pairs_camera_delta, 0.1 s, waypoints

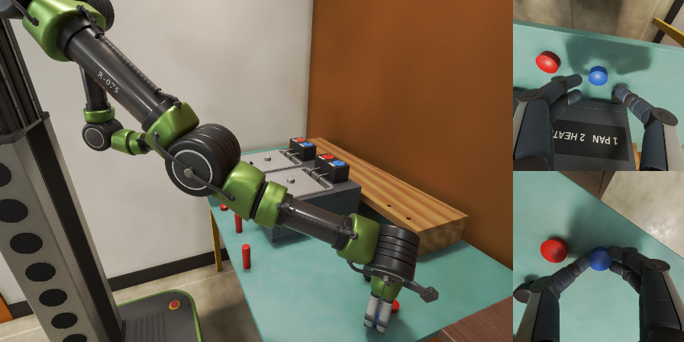R 263 313 586, 1 91 41, -56 34 -76, 23, tips 0 -19 145, 12 20 147, -12 21 147. L -149 62 1066, 33 81 48, -39 -35 85, 44, tips 0 31 145, 12 -30 146, -12 -30 146. Base. Camera 1321, -3 -90 -43

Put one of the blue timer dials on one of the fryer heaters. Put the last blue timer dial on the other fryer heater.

R: position x=+1 y=+0 z=+0 rotation rx=+0.3 ry=-0.1 rz=+0.3 grip=-15 thumb thumb_x=+0 thumb_y=+12 thumb_z=-4 index index_x=+0 index_y=-9 index_z=-3 middle middle_x=+0 middle_y=-10 middle_z=-3 | L: position x=+2 y=+3 z=+0 rotation rx=-1.9 ry=-4.5 rz=+3.7 grip=-1 thumb thumb_x=+0 thumb_y=+0 thumb_z=+0 index index_x=+0 index_y=-1 index_z=+1 middle middle_x=+0 middle_y=+0 middle_z=+0 | base forward=+0 left=+0 turn_left=+0.0
